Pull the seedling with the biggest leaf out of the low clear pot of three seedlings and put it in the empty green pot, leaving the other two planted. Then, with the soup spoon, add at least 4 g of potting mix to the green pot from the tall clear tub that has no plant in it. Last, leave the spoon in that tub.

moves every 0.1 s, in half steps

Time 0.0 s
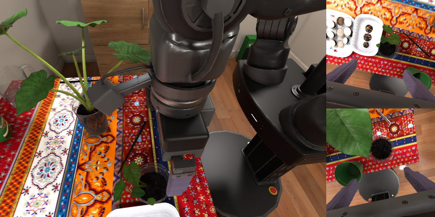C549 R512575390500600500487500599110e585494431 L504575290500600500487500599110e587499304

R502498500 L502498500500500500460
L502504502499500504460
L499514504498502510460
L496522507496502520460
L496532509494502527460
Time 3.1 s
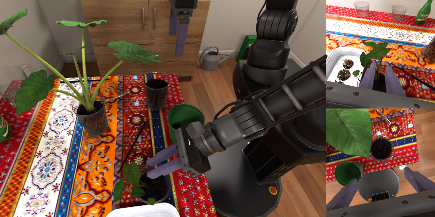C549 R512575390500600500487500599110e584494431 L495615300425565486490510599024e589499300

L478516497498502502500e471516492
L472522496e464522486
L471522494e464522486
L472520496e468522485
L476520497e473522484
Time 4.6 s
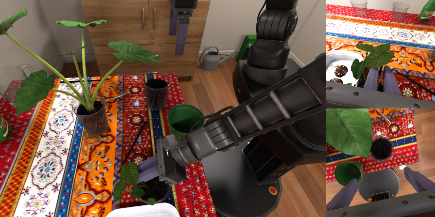C549 R512575390500600500487500599110e584494431 L483625298425564486491511599009e576508295

hold
hold
hold
hold
L502486500e509496494
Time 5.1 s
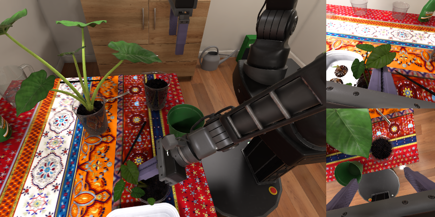C549 R512575390500600500487500599110e584494431 L483625298425564486491511599003e576508295

L502472502e522490490
L503464503e528484496
L505460505
L504448511
L505436515
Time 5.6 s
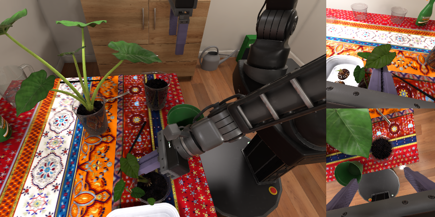C549 R512575390500600500487500599110e584494431 L484615300425564486491511599003e584503295

L507426516
L508422518
L509434516
L505452513
L503474507
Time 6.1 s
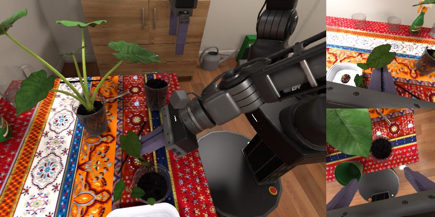C549 R512575390500600500487500599110e584494431 L485597304425564486491511599003e598497297

hold
hold
hold
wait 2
L502496500
hold
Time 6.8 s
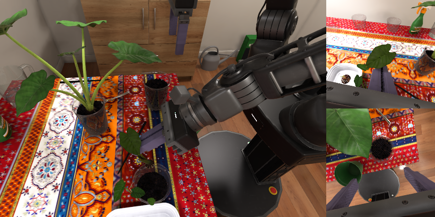C549 R512575390500600500487500599110e584494431 L485596304425564486491511599003e598497297

hold
hold
L513498515500498498500
L526498532501494496500
L538496553501490496500
L545496567501488494500
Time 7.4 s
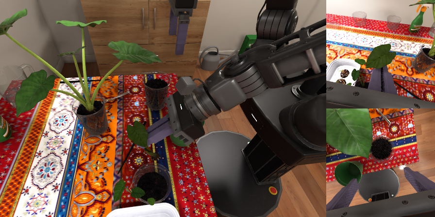C549 R512575390500600500487500599110e584494431 L490595311427566483487511599003e600496298

L550496572502488492500
L552496574502486492500
L553496577504486491500
L553496577504486491500
L553498577502486492500
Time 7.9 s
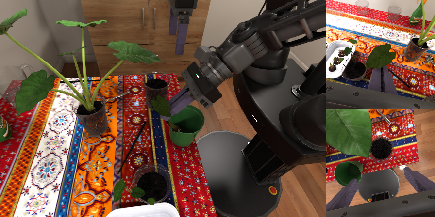C549 R512575390500600500487500599110e584494431 L504594331434572476476510597003e600494304

L552502574502488492500
L548520565502490492500
L542542554503490495500
L528562532e463508549
L516574514500498498500
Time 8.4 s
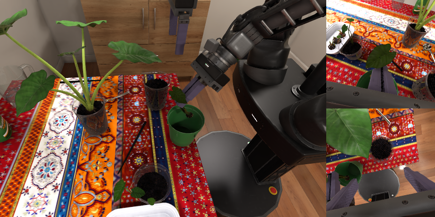C549 R512575390500600500487500599110e584494431 L515603346441575471467510594003e593495316

L507578504
L506580501
L508574502
L508566502
L506552501
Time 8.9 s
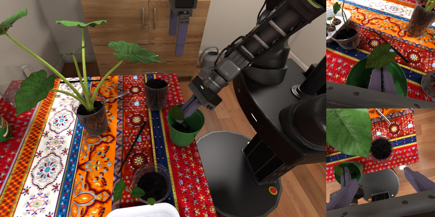C549 R512575390500600500487500599110e584494431 L517624347441575471467510594003e579501328

L502540498
L502532498
L502526500
L502514500
L502504498
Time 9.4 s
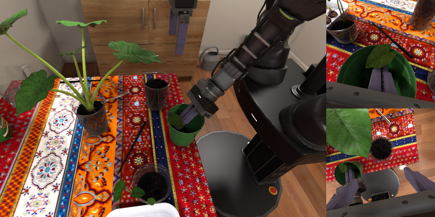C549 R512575390500600500487500599110e584494431 L517633347441576471467510594003e574506333

hold
hold
R487512512498498508460 L500498500500500500521
R470526524497496516460 L502496500
R453540539495496522460 L513480505
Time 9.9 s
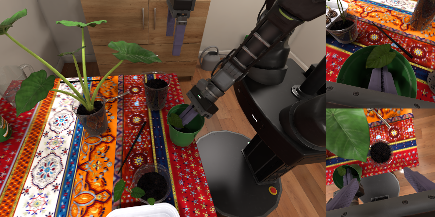C549 R509578393495600499485500599104e585494433 L517633347441576471467510594005e574506333

R438550550494494529460 L523460509
R430554553491490533460 L532444513
R426554550491488533460 L535436518500502500540
R423556545491486531460 L525426516502508498540
R420556538490484529468 L512420513505514497540
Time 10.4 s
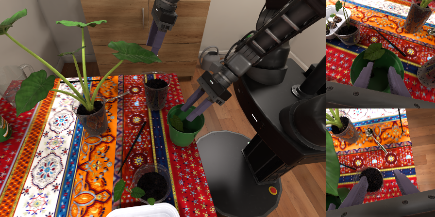C549 R489594406469595490475503597059e584495437 L524617351440576474470509595042e587497324

R417554534490484529500 L495416505507524495540
R416552529490482529500 L482420496509532494540
R416552521490480529500 L480428488509534494540
R417554515488478526500 L481438482505534495540
R417556507487476524500 L488450477503534495532
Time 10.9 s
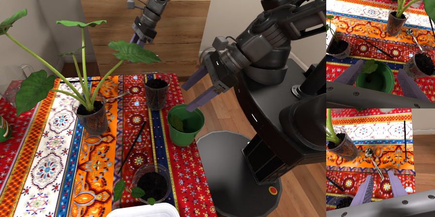C549 R466609413452583473457504590036e568503440 L520597350440580497498503600087e608493302

R417558497487474524500 L493460474503536495500
R424560484485474523500 L500470471503538497500
R432562475483476523500 L506476471500538498500
R449562469483480521500 L510482471500536500500
R468560467486486517500 L512488472500536500500
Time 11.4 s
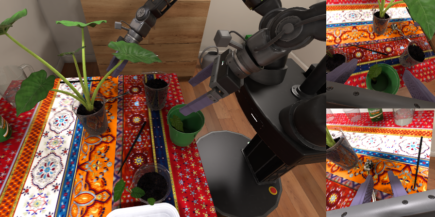C549 R447627408446569452437505577036e550530458 L520589342445582518532500595110e623496292

R494556468490492510500 L516492473500538500500
R516554473 L518494473500538498500
R525548477 L521496476498538498500
R522538482 L523498478498538500500
R515520489500500502500 L523500478500538500500e505518466
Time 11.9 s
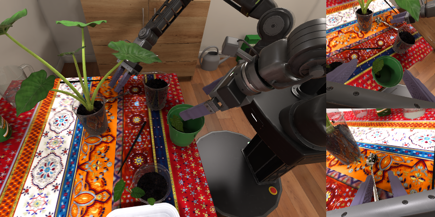C549 R450641402445565447434506575036e547545466 L525588336455582536563500578110e629500284

R505506497 L523500478500536500500
L520500484500528500500
L515500489500520500500
L509500494
L505500497500504500500
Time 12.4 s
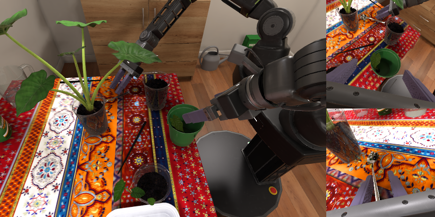C549 R450643401445564447434505575036e548546466 L529588332465582546579500561110e629503279

hold
hold
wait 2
R502498498
R504496499
hold
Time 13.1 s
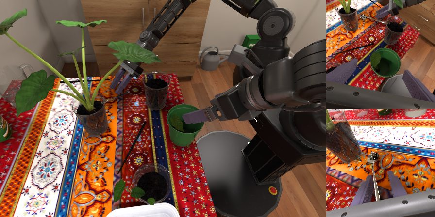C549 R450642401445564447434505575036e548546467 L529588332465582546579499561110e629503279

hold
hold
R504506491502504502497
R506516481505506503497
R506520481505506505500
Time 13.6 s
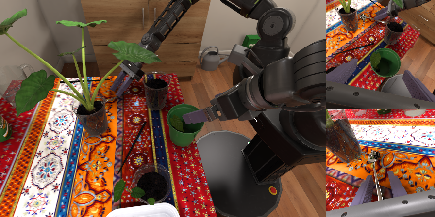C549 R451645399442564450436502577034e548548467 L529588332465582546579499561110e629503279

R506520483505504505500
R504518493503504503495 L502498500
R503514497
R502508500
hold
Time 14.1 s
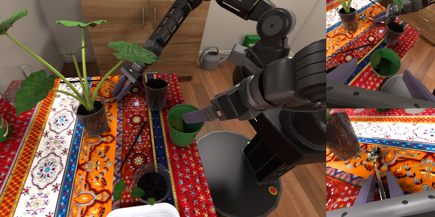C549 R451648397440564452438500578028e547553468 L529588332465582546579500561110e629503279

hold
R502502500500500500472
hold
hold
hold
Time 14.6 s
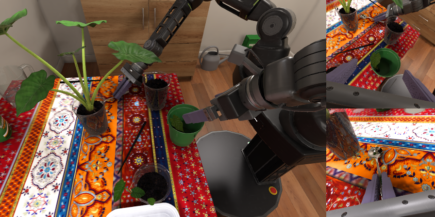C549 R451649397440564452438500578008e547553468 L529588332465582546579500561110e629503279

R500498498
hold
R500496500
R499480506
R496460511
R498444518500498500500
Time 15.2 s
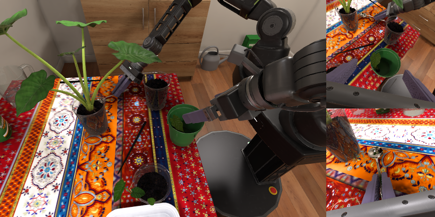C549 R450645398440564452438500578008e548549468 L529588332465582546579499561110e629503279

R501434523502494498500
R515426526506486493500
R531422527511478488500
R547420528515476485500
R557418528518478481500
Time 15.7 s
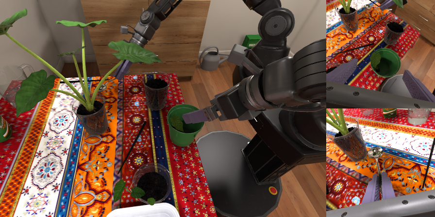C549 R456625405452572450427499568008e554524458 L529588332465582546579499561110e629503279

R564420524523480480500
R571424521525482479500
R576430516527484479500
R579434515527486479500
R581440513526488481500
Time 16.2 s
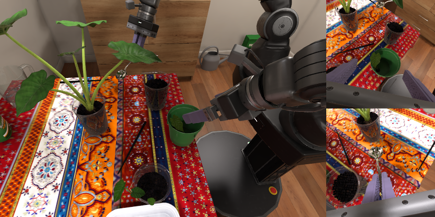C549 R475605411474589462417499556008e568505446 L529588332465582546579499561110e629503279

R584446510526488481500
R582450507528486481500
R581456505528484483500
R577464504525484487500
R569470502521484488500
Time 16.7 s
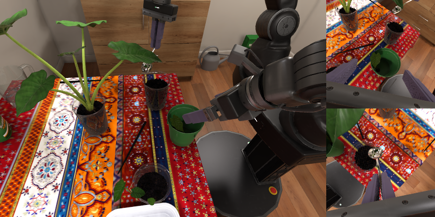C549 R497593413490598483411499545008e581498442 L529588332465582546579499561110e629503279

R555478501517486489500
R538486502512490492500
R520492500507494497500
hold
hold
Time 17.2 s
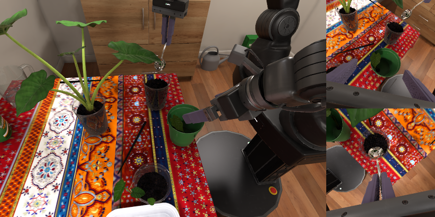C549 R506589413496600492407500538008e586497442 L529588332465582546579499561110e629503279

hold
R501518496505500497500
R498536489509500496500
R496546489513500495500
R498548489515500495500
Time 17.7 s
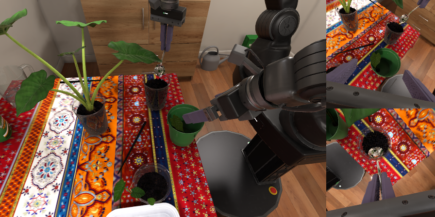C549 R505596411500600498407500538008e579498440 L529588332465582546579500561110e629503279

R498548489513500495500
R498546489511500496500
R496542489509500498500
R497538485
R494530482497500503500
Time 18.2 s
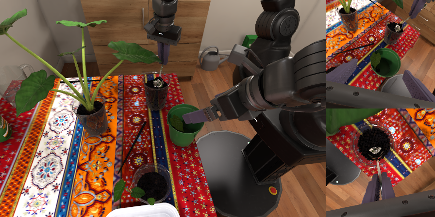C549 R504608408503600508407500538008e569501436 L529588332465582546579499561110e629503279

R494524480491500504500
R494516478487500505500
R492510478484500507500
R495504487482500508500
R500502498478500510500
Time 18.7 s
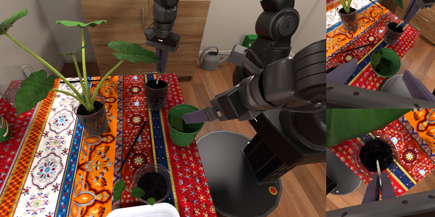C549 R501613403498600496407500538008e568502437 L529588331465582546579499561110e629503279

R507500508473500511500
R508498512471500510500
R507494514471500512500
R507492516471500512500
R508492518471500512500
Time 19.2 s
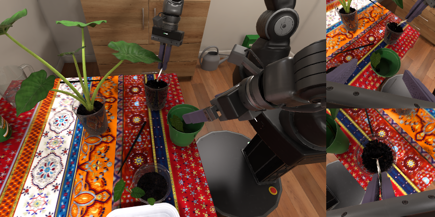C549 R503613406488595470407500538008e578500445 L529588332465582546579499561110e629503279

R509494516471500510500
R507496514471500510500
R507498514471500512500
R506498511471500512500
R506500509471498512500
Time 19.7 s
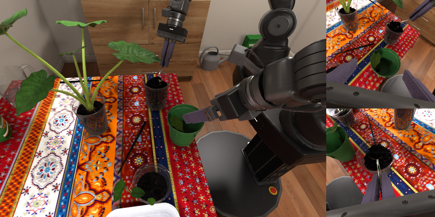C549 R504612410478581446408500538008e583500450 L529588332465582546579499561110e629503279

R504500509471498512500
R505500507471500512500
R503494505473500511500
R503488503475500511500
R502486500479500510500
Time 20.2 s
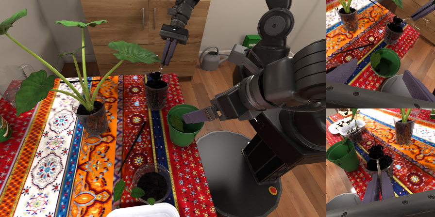C549 R505611411471562427407500538008e580504455 L529588332465582546579499561110e629503279

R502486500484500507500
hold
hold
hold
hold
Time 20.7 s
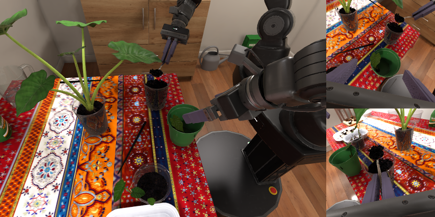C549 R505610412469556423407500538008e579506457 L529588332465582546579499561110e629503279

hold
hold
hold
hold
hold
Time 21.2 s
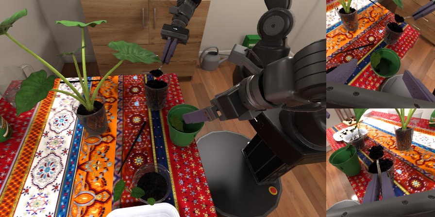C549 R505610411469556423407500538008e579506457 L529588332465582546579499561110e629503279

hold
hold
hold
hold
hold
hold
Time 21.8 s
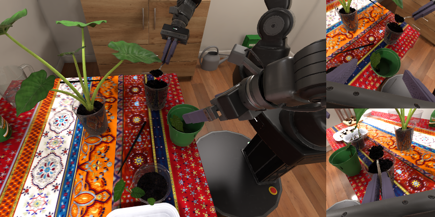C549 R505610411469556423407500538008e579506457 L529588332465582546579499561110e629503279

Re504504509
Re511508517
Re512510521
R502498498498500502500e512510523
Re513510523
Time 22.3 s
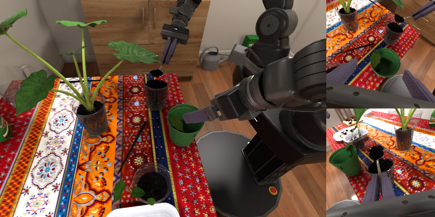C549 R505610411469556423407500538008e582507461 L529588332465582546579500561110e629503279

Re515512524
R502498500e517514526
Re519516528
Re518518530
Re520522533
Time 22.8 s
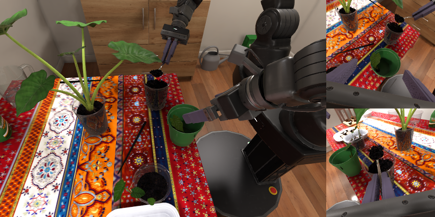C549 R505610411469556423407500538008e586512468 L529588332465582546579499561110e629503279

Re521526535
Re523530536
Re523532536
Re523536536
Re523540536
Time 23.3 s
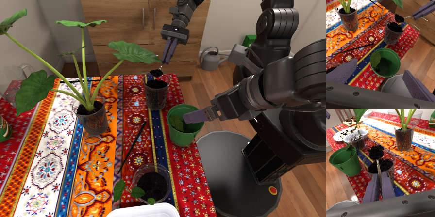C549 R505610412469556423407500538008e592520478 L529588332465582546579499561110e629503279

Re521542535
Re520542533
Re520544531
Re520548529
Re519550528
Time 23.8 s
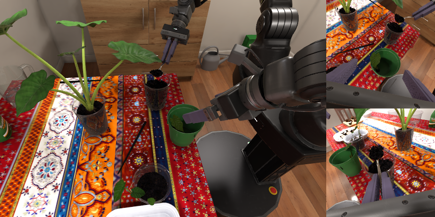C549 R505610412469556423407500538008e598532487 L529588332465582546579499561110e629504279

Re517550526
R506498491500498500500e509536516
R512498482500494500500e499516506
R519496469500488500500e488502499
R523498460500484500500e482502500
